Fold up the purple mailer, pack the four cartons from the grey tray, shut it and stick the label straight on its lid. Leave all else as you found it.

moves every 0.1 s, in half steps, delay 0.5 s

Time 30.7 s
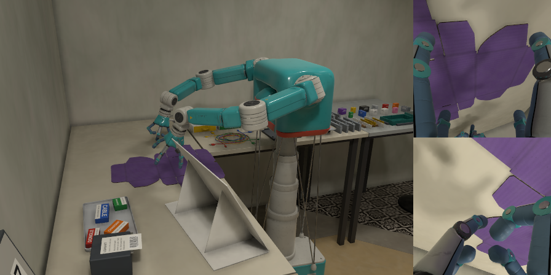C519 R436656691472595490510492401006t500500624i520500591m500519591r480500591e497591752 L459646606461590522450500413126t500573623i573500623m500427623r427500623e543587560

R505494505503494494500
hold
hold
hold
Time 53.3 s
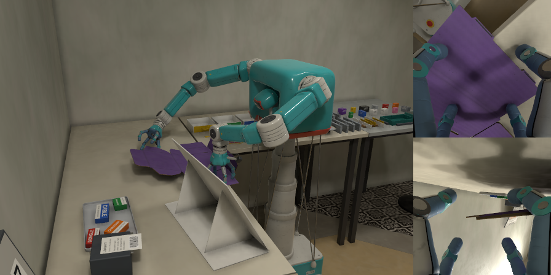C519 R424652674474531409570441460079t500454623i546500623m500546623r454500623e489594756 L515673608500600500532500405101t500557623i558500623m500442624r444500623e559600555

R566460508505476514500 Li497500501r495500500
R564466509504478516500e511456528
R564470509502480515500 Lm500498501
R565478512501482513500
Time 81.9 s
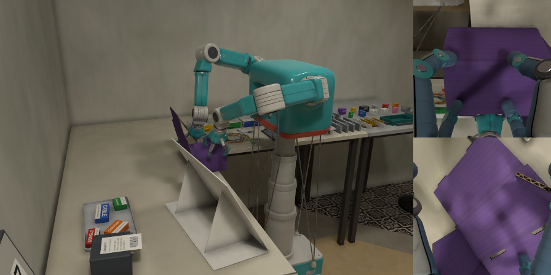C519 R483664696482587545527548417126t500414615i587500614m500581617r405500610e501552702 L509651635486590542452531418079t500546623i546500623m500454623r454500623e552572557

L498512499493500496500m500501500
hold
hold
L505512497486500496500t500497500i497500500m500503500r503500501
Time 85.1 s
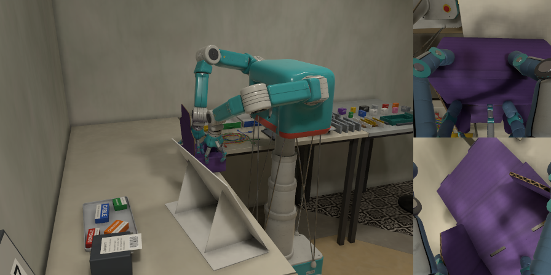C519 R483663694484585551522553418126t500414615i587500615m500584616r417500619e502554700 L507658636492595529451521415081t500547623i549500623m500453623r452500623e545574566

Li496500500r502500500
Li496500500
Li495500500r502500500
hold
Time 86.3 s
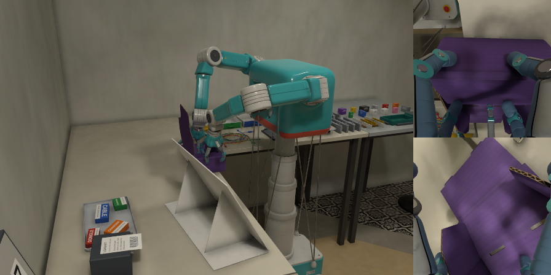C519 R484662693483581556521558421126t500414615i587500615m500584616r419500620e503555697 L507660635493597525451518415078t500545623i545500623m500454623r454500623e544574567

L501520496483500495500t500495500m500499500r499500500
L501514496486500496500t500495500m500498500
L501510496492500498500t500495500
L502510494t500495500
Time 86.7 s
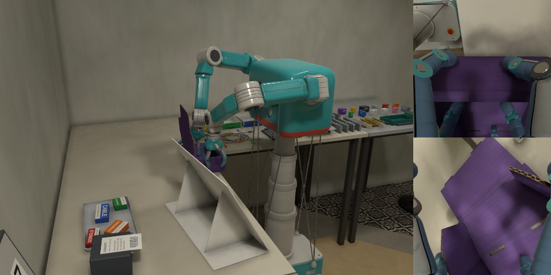C519 R484662693483581555521558421126t500414615i587500615m500584616r418500620e503555697 L508666634498600509450507414066t500538623i547500623m500459623r459500623e539575576

L502508494t500495500
Lt500495500
L501500498t500496500
L501498496t500496500
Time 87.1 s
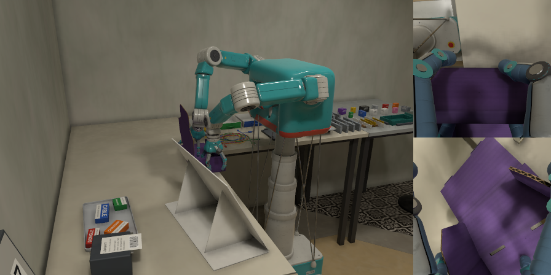C519 R484662693483582555521558421126t500414615i587500615m500584616r418500620e503555697 L508670633501600499450500413061t500532623i547500623m500458623r458500623e537576581

Lt500496500
L501496498t500496500
L501494498t500496500
L501492498t500496500
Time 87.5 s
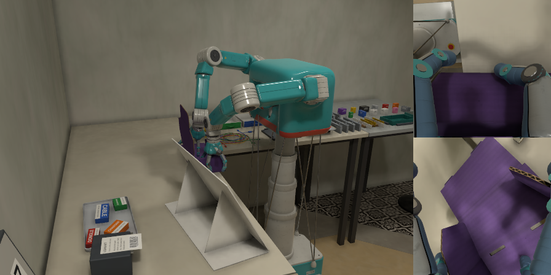C519 R484662693483582555521558421126t500414615i587500615m500584616r418500620e503555697 L508671632501600499450500413056t500526623i547500623m500457623r457500623e537577581

L500492500t500496500
L500490500t500496500
L500490500t500496500
L500492500t500496500
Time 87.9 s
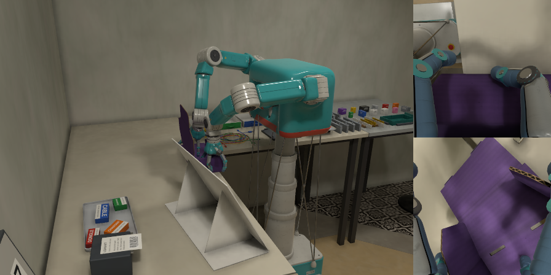C519 R484662693483582555521558421126t500414615i587500615m500584616r418500620e503555697 L508671632501600499450500413051t500522623i547500623m500457623r457500623e537576580

Lt500496500
Lt500495500
Lt500489494i481500497m500519496r519500496
Lt500479485i462500489m500537487r537500487
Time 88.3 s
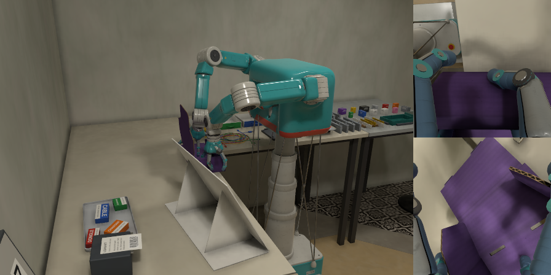C519 R484662693483582555521558421126t500414615i587500615m500584616r418500620e503555697 L508669632501600499450500413046t500517623i547500623m500457623r457500623e537575580

Lt500472476i453500478m500547476r547500476
Lt500476479i467500483m500531484r531500484
Lt500472479i482500490m501524487r523501488
R507516506513498499500 Lt500473481i490501497m501522489r520502490
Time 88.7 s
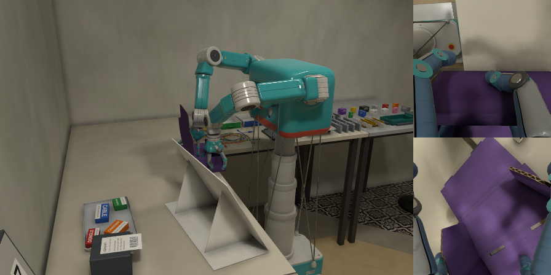C519 R484662693483582555521558421126t500414615i587500615m500584616r418500620e503555697 L508669632501600499450499413040t500513623i544500623m500459623r459500623e537575580

Lt500474482i490501496m501521489r520502490
Lt500474480i489502494m501522488r521503489
Lt501474478i488502492m502522486r521503487
Lt501474478i488503491m502522486r521504487
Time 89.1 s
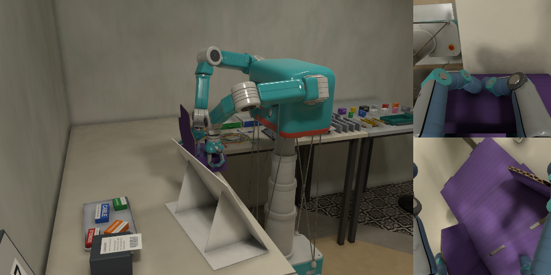C519 R484662692483582555522558421126t500414615i587500615m500583616r418500619e503555697 L508669631501600499450499413011t500506618i509500612m500482617r482500617e537575579

R506514508509498498500 Lt501474477i488504490m502522486r521505487
R506504514495500495500 L499498504t501474477i487504490m502522486r521506487
R508494525480502490500 L501500502498500499500t501473477i487505489m503521486r520506487
R499490541466502489500r503500502 L504502499t501475480i489505491m503518490r517507490
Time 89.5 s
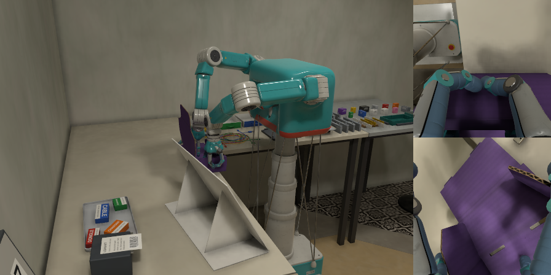C519 R484662692483581556522558422126t500414615i587500615m500583616r418500619e503555697 L509669631501600499450499413010t500506621i509500614m500482619r482500619e537575579

R492490554454500485500 L505504495t501475479i488505490m503518489r518507489
R491478562450500484500r502500501 Lt501473477i486505488m503520488r520507488
R493458562456500486500e481454659 Lt501473477i485506487m503520488r520508488
R501430550472500490500e500458658 Lt501473477i485506487m503519489r520508488
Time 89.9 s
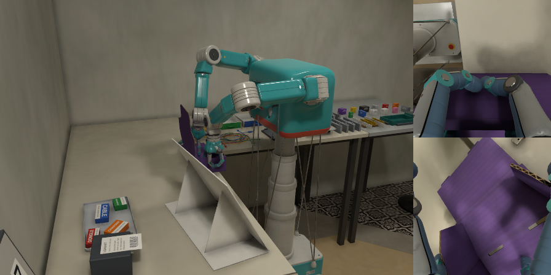C519 R484662694486585551523553418126t500414615i587500615m500586615r417500619e502554699 L508669631501600499450500413010t500506621i509500614m500482619r482500619e537575579

R507408535485500494500e516466645 L501504496t501473477i485506486m503519489r519508488
R515398521490500497500e527474628 L494504484t501473477i484506486m503518490r519509489
R522398510492500498500e532480608 L484502469t501473477i484507485m504518490r519509489
R530400498494498498500e538474575 L477502463496500499500t501473477i484507485m504517491r519510489
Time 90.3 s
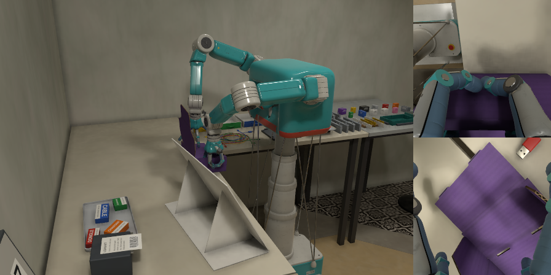C519 R482657707497599516527516405126t500414615i586500615m500587614r421500621e495540731 L509669631501600499450499413010t500506621i509500614m500482619r482500619e537575579

R539404488496496499500 L475502464498502499500t501473477i483507484m504516491r518510489
R542404483497496497500 L475502464498504499500t501473477i483507484m504516492r518510490
R542402483495498496500 L473502463498506499500t501473477i483507483m504515492r518511490e504502493
R542404484495498496500 L470502465498510499500t502473477i482507482m504515492r517511490e501506498
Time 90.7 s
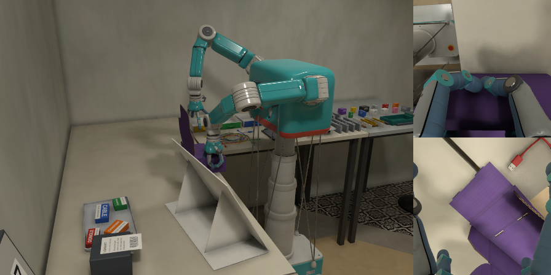C519 R485636712499600506528506404126t500414615i586500615m500587614r423500622e501534761 L507669628501600499450499413010t500505621i509500614m500482619r482500619e538575577

R538410483496496499500 L468502466498514499500t502473477i482508482m505514493r517511490e500506500
R524444488 L467502468498518499500t502473477i482508482m505514493r517512490e499508502
R509482496 L465502468498520499500t502473477i482507482m505514493r517512490
L466502474498520499500t502473477i482507482m505514493r517513490
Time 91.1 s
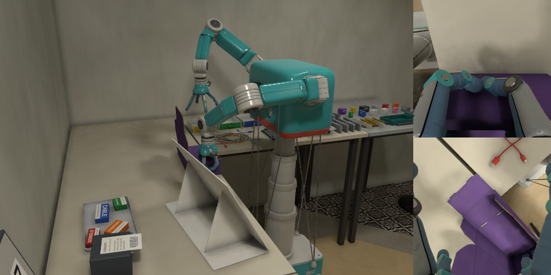C519 R494614709500600503530502405126t500414615i586500615m500587614r423500622e510526770 L501669621501600498447499415010t500505621i509500614m500482619r482500619e539576575

L467502478498522499500t502474477i483507483m505516492r517513490
R500498500 L469502485498526499500t502473475i491500495m505521488r519515488
L469502492498530499500t502473475m505521488r519515488
L468502495499532502500t502473475m505521488r518515488
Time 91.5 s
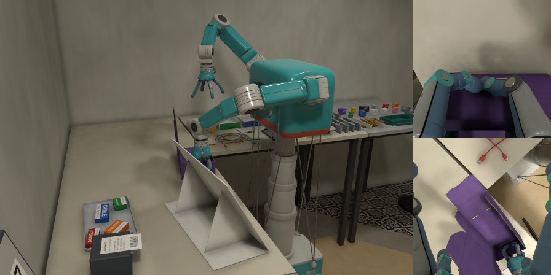C519 R499602707501600501532501405126t500414615i586500615m500587614r423500622e515521772 L494669614501600498436500423011t500505621i508500612m500481620r481500619e539578575

L470502496499532502500t502473475i490500494m505520488r518515488
L469502498498532499500t502473475m505520489r518515489
L468502502498532499500t502473475m506520489r518515489
L468502502499530502500t502473475m506520489r517515489
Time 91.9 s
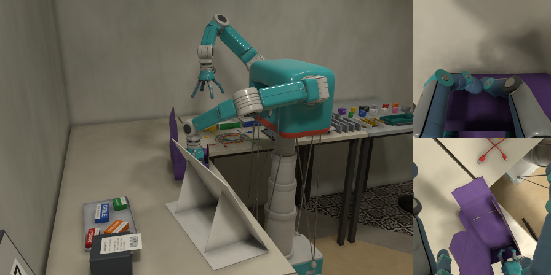C519 R499602707501600501532501405126t500414615i586500615m500587614r423500622e515521772 L486669610502600498423500436011t500504620i508500613m500480620r481500619e538581577

L468502504499530502500t502473475m506520489r517515490
L469502506500532500500t502473475m506520489r517515490
L473502507500530500500t502473475m506520489r516515490
L484502506499518502500t502473475m506520489r516515490
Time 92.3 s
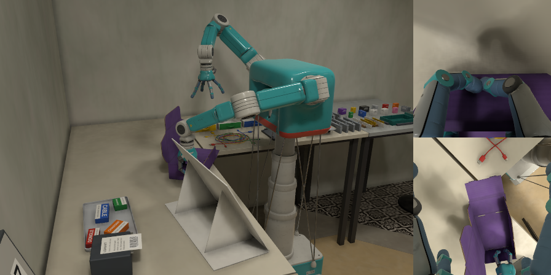C519 R499602707501600501532501405126t500414615i586500615m500587614r423500622e515521772 L479669610502600497410500456011t500504620i508500613m500480620r481500619e537584582

Lt502473475m507520489r516516490
Lt502473475m507520489r516516491
Lt503473475m507520489r515516491
Lt503473474m507520489r515516491
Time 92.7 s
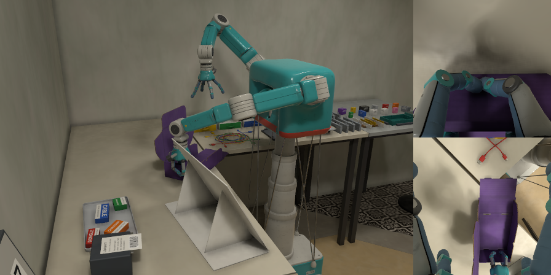C519 R499602707501600501532501405126t500414615i586500615m500587614r423500622e515521772 L472669611501600498403501477010t500504620i508500613m500480619r481500619e535588589

Lt503473474m507520489r515516491
R502498501 Lt503473474m508519489r515516491
R504498501 Lt503473474m508519489r514516491
Lt503473475m508519490r514516492
Lt503473475m508519490r514516492
R500496500 Lt503473474m508519490r513516492
Lt503473474m508519490r513516492
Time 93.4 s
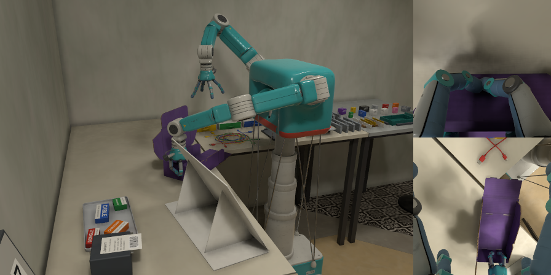C519 R499602707501600501532501405126t500414615i586500615m500587614r423500622e515521772 L471669611501600498402500479010t500504620i508500613m500480619r481500619e534589590

Lt501484489i495500497m503510496r508505497
Lt500500501i499500500m500501500r501500500
Lt500502500i501500500m500499500r499500500
Lt500502499i503500500m500497500r497500500
L500504500500502500500t500503499i504500500m500496500r496500500
Lt500513501i511500504m500490502r489500502
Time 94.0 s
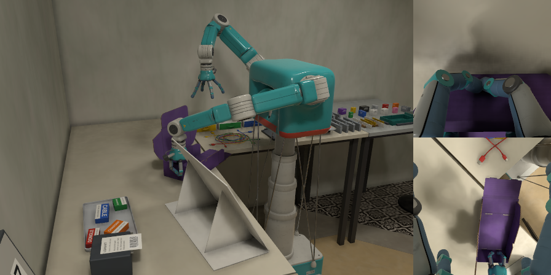C519 R499602707501600501532501405126t500414615i586500615m500587614r423500622e515521772 L471669611501600498402500479011t500504620i508500613m500480619r481500619e534589590

R502498501 Lt500527502i524500508m500477503r476500504
Lt500541499i533500508m500465501r464500502
Lt500537498i530500506m500463499r462500499
Lt500516500i519500503m500482500r469500496
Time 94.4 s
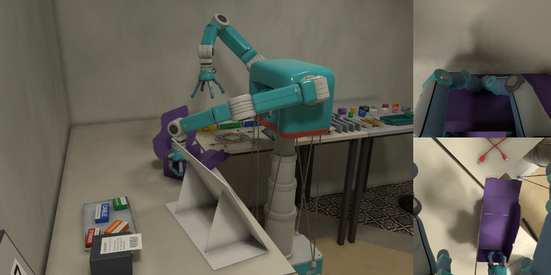C519 R499602707501600501532501405126t500414615i586500615m500587614r423500622e515521772 L471670611501600498402500480017t500508620i511500613m500478620r478500619e534589590

Lt500501501i507500500m500500501r480500495
L502496501t500495502i500500499m500509501r490500497
Li499500500m500510501r503500501
Lt500498501m500508500r515500504
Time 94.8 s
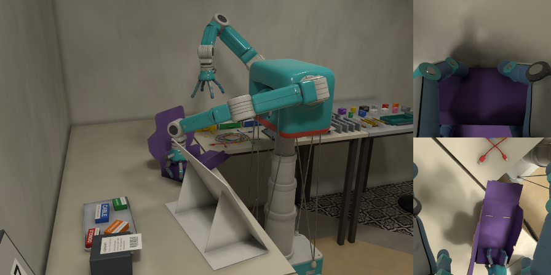C519 R499602707501600501532501405126t500414615i586500615m500587614r423500622e515521772 L471670611501600498402500480087t500546621i540500623m500446623r446500623e534589590

Lr519500504
Lr517500503
Lr513500501
Lm500499500r511500501
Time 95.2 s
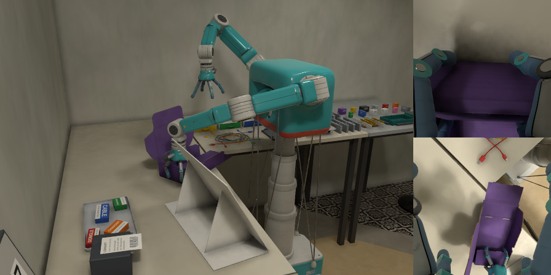C519 R499602707501600501532501405126t500414615i586500615m500587614r423500622e515521772 L471670611501600498402500480089t500548623i546500623m500445623r427500619e535589590

Lr509500500
Li498500499m500499500r507500500
Li496500500m500505500
Lt500488498i478500497m500522497r521500498
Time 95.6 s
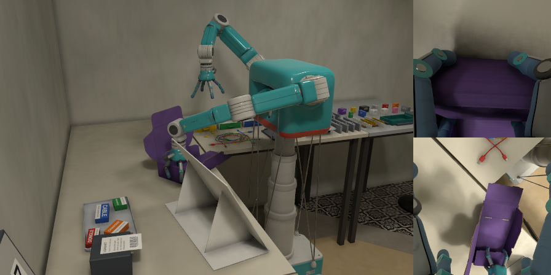C519 R499602707501600501532501405126t500414615i586500615m500587614r423500622e515521772 L471670611501600498402500480082t500546623i548500623m500451623r446500623e535589590

Lt500478495i465500491m500535492r533500493
Lt500482497i472500494m500526495r526500495
L503482505502498501500t500495499i491500498m500508499r507500499
L504458507504494499500t500507502i508500503m500501501r499500501e500472485
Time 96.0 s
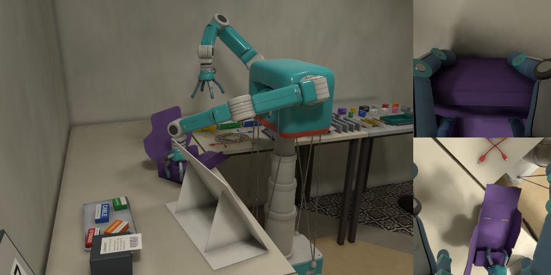C519 R499602707501600501532501405126t500414615i586500615m500587614r423500622e515521772 L471670611501600497402500480082t500547623i548500623m500451623r452500623e535589590

L503434511504492499500t500510502i511500503m500498501r496500501e500454484
L502420515t500509502i511500503m500497501r494500501e499448487
L508432525500500500500t500507501i507500501m500495501r492500501e500454494
L517460536t500505500i504501500m500494500r492501500
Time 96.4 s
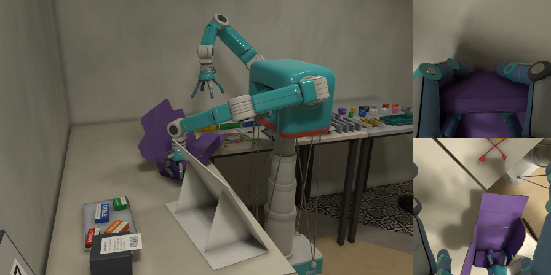C519 R499602707501600501532501405126t500414615i586500615m500587614r423500622e515521772 L472669611501600498402500480052t500531621i528500620m500465622r467500622e535588589

L520492534500500500500t500503500i503501500m500494500r493501500
L510514517t500502500i502501500r496501500
L503524503t500502500i502501500m500497500r497501500
L501522498i502501500r499501500
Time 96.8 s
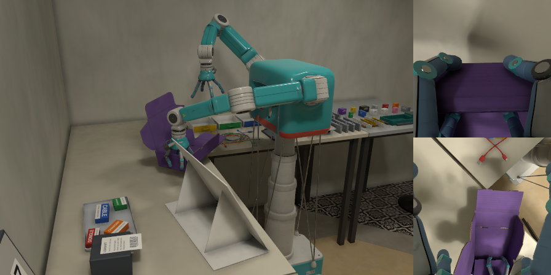C519 R499602707501600501532501405126t500414615i586500615m500587614r423500622e515522772 L472655615501600499403500476070t500543623i542500624m500459623r459500623e534578587

L502514501i501501500r499501500
Lt500496500i495501500m500505500r504501500
Lt500492500i489501499m500510499r510501499
Lt500488499i484501498m500515498r515501498
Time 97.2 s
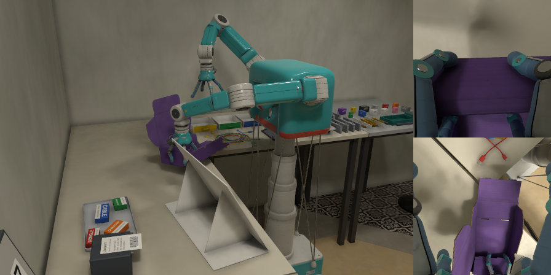C519 R499602707501600501532501405126t500414615i586500615m500587614r423500622e515522772 L474657619501600499403500476080t500547623i546500623m500453623r453500623e534578587

Lt500493500i488502499m500509499r510502499
Lt500498500i495502500m500502500r503502500
Lt500503500i502502500m500497501r497502500
L504496501t500504500i504502500m500495501r496502500
